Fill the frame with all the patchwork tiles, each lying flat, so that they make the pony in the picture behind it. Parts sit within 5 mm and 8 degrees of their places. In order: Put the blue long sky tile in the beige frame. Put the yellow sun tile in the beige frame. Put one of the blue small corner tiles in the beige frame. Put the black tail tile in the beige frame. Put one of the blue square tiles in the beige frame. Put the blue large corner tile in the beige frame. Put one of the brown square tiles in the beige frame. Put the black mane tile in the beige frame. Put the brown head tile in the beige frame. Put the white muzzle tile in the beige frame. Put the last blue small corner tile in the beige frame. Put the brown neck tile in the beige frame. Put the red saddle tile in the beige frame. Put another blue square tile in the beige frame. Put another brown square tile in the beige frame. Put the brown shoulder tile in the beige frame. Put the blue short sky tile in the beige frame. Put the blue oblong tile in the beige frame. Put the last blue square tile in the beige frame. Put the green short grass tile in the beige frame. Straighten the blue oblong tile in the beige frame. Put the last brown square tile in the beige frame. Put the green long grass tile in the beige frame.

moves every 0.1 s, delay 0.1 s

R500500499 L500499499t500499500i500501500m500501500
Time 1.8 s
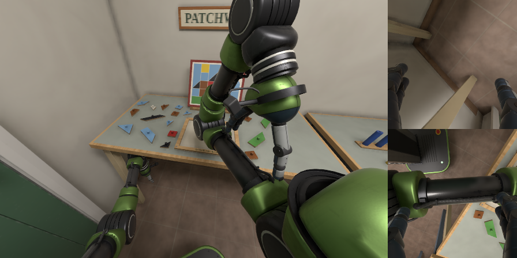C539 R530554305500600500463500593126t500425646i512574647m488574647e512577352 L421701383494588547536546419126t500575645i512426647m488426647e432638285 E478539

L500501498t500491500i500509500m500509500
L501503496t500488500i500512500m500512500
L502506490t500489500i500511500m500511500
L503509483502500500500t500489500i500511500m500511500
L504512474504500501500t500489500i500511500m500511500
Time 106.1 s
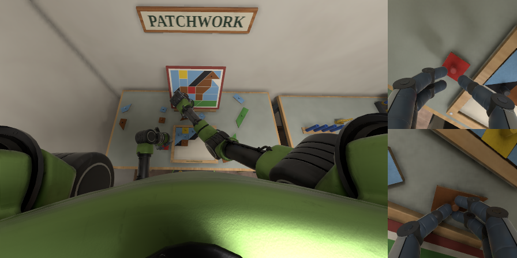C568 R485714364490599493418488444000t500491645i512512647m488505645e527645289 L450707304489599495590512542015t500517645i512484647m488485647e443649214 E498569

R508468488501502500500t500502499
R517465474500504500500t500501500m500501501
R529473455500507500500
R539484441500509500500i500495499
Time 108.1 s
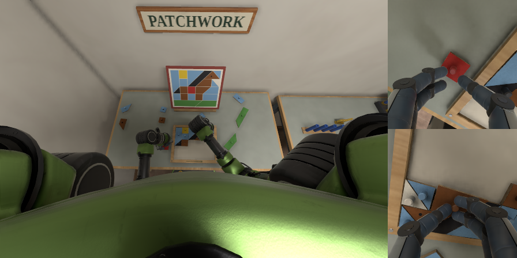C568 R513709321490599495408489462000t500491645i512511647m488506645e556656250 L451710305489599495590512542015t500517645i512484647m488484647e443649214 E498569

R500504500500498500500 L500514499t500495500i500506500m500505500
R501505500 L501510499t500495500i500506500m500505500
R502506501 Lt500495500i500506499m500506500
R502504502 Lt500501500i500501499m500505500
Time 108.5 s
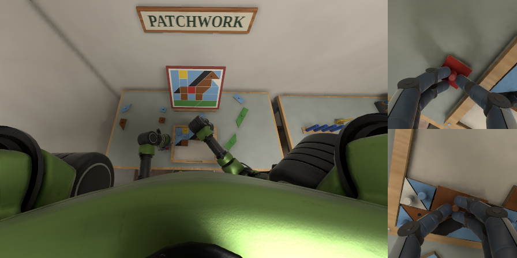C568 R513711322490599494409489460000t500491645i512511647m488506645e556656250 L451714305489599495590512542006t500512645i512489648m488489647e443649214 E498569

R502503503 Lt500501500m500506500
R502502503 Lt500497499i500505498m500501499
R502501502 L500501499t500495498i500507498m500502498
R501500501
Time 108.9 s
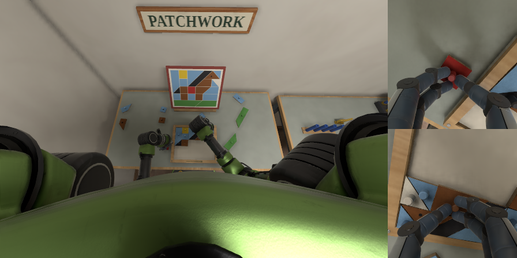C568 R514712323490599494409489460000t500491645i512511647m488506645e556656250 L451714305489599495590512542003t500511645i512488647m488494646e443649214 E498569

hold
Lt500496499
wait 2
R500501499t500501499i500497499 L500491499502500499500
Rt500501500i500499500 L500480497504500499500
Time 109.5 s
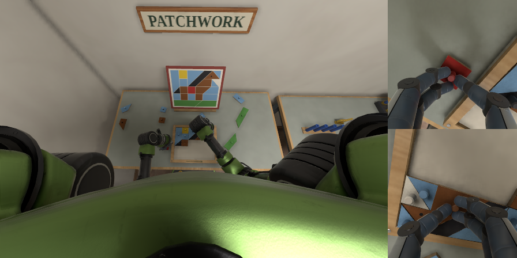C568 R514712323490599495409489460000t500491645i512511647m488506645e555656250 L451714305489599495590512542001t500510645i512489647m488495645e443649214 E498569

R500501499t500498500i500502500m500502500 L503468493508500498500
Rt500497500i500503500m500503500 L509465488510501497500
Rt500495500i500504500m500505500 L522474486510501496500
R500497499t500492501i500505500m500506501 L536487487509501495500
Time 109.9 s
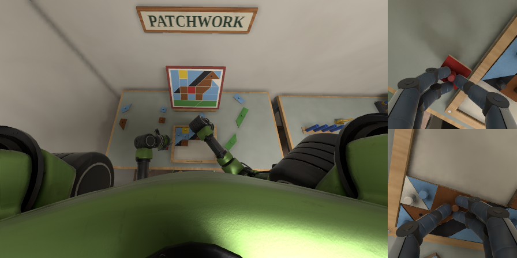C568 R514712323490599495409489460004t500490645i512514647m488508645e555656250 L452705302491600504590506542001t500510645i512489647m488495645e444646208 E498569

R501488500t500492500i500503499m500506501 L551499490508500492500
R502477498500501500500t500494500i500500499m500505501 L558504493509499489500
R511468490500505501500t500499500i500499500 L552506488511500485500
R523465478500511501500 L544506485512501482500
